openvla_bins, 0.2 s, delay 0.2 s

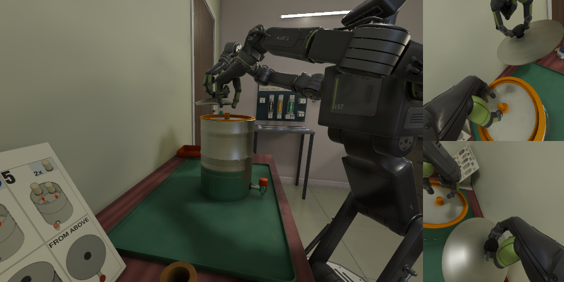R 16 -226 868, -1 97 23, -86 11 -50, 28, tips 16 24 124, 24 66 125, 7 69 125, -10 43 56, -22 41 51. L 56 -131 676, -1 97 23, 90 11 -42, 18, tips 15 -23 125, 15 -70 125, 6 -44 75, -10 -40 66, -22 -39 60. Base. Camera 359, 1 -97 -23

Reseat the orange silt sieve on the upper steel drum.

128 128 128 128 128 128 36 128 128 128 128 128 128 128 128 128 128 128 128 128 128 128 128 135 129 128 128 128 49 128 128 128 128 128 128 128 128 128 128 128 128 128 128 128 128 128 128
